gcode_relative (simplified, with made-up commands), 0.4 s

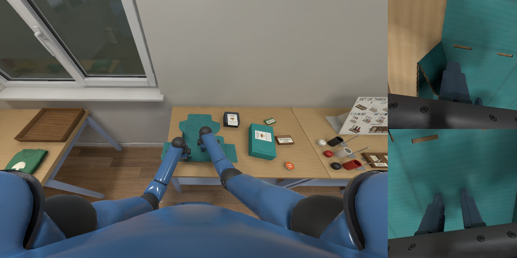R 535 -69 15, 1 0 -100, -100 1 -1, 29. L 460 54 44, 9 -13 -99, 100 0 9, 0. Base. Head 0 55. Camera 100 0 890, 57 0 -82, 0 -100 0

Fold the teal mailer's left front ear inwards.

T1 G91 G1 X0.0 Y0.0 Z0.0 A0.0 B0.0 C0.0 S29.7
T2 G91 G1 X0.6 Y2.0 Z0.8 A-0.2 B-0.2 C0.0 S0.0
